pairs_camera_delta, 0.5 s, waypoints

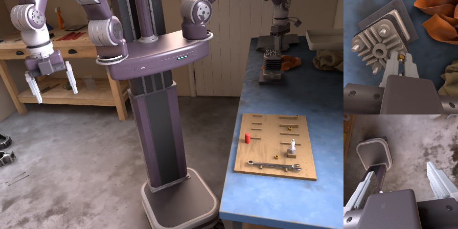R -348 -64 854, 13 85 52, -92 29 -26, 94. L 562 -351 1479, 13 85 51, 82 -38 43, 13. Base. Camera 706, -13 -85 -51

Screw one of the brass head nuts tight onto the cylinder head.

R: position x=+0 y=+0 z=+0 | L: position x=+0 y=+0 z=+0 rotation rx=+8.4 ry=+56.5 rz=+34.0 grip=-13 | base forward=+0 left=+0 turn_left=+0.0
